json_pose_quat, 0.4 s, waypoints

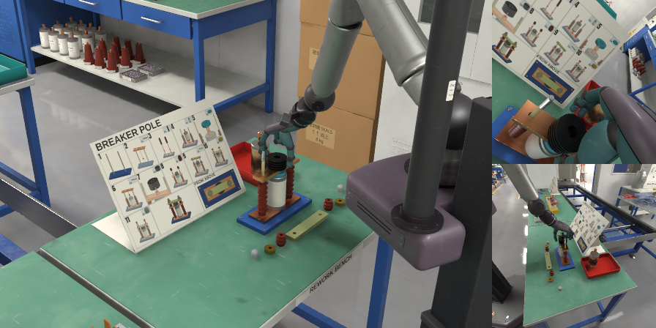R 557 102 975, 0 0 -100, 91 42 0, 69, tips 15 5 124, 24 88 125, 6 89 125, -10 41 63, -22 40 57. Camera -733 795 1756, 80 -37 -48, -42 -91 1
{"arm": {"position": [0.557, 0.102, 0.975], "rotation": [0.001, 0.538, 0.843, -0.001], "gripper": 0.069, "thumb": [0.015, 0.005, 0.124], "index": [0.024, 0.088, 0.125], "middle": [0.006, 0.089, 0.125], "ring": [-0.010, 0.041, 0.063], "little": [-0.022, 0.040, 0.057]}}

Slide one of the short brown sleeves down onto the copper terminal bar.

{"arm": {"position": [0.518, 0.092, 1.029], "rotation": [0.001, 0.539, 0.843, 0.000], "gripper": 0.043, "thumb": [0.015, 0.017, 0.124], "index": [0.024, 0.076, 0.126], "middle": [0.006, 0.076, 0.125], "ring": [-0.010, 0.040, 0.065], "little": [-0.021, 0.039, 0.059]}}
